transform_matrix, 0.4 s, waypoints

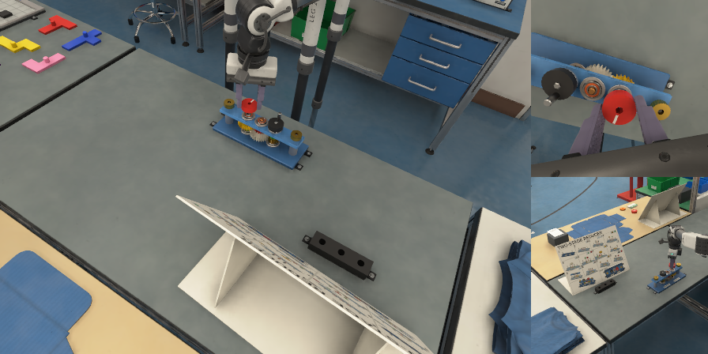R 529 182 109, 0 -1 -100, 50 -87 1, 38. Base. Camera 1101 515 662, -56 -26 -79, -51 86 9
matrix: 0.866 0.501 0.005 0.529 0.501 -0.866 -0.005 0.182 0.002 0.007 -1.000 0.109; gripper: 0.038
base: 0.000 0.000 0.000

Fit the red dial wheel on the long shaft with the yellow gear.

matrix: 0.866 0.499 0.004 0.529 0.499 -0.866 -0.005 0.182 0.000 0.006 -1.000 0.100; gripper: 0.000
